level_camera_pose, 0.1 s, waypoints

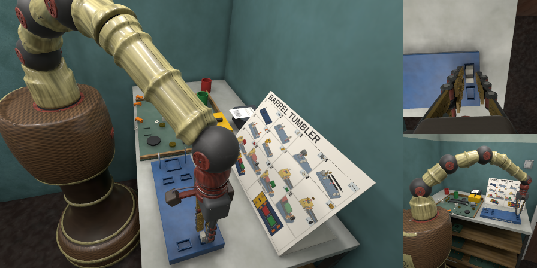R 37 526 272, 1 100 0, 30 -1 -95, 24. Base. Camera 604, 3 62 78, 100 -4 0
R509632318501600500530499405024 B500500500

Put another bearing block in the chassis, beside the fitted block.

R507619326500600500530500405024
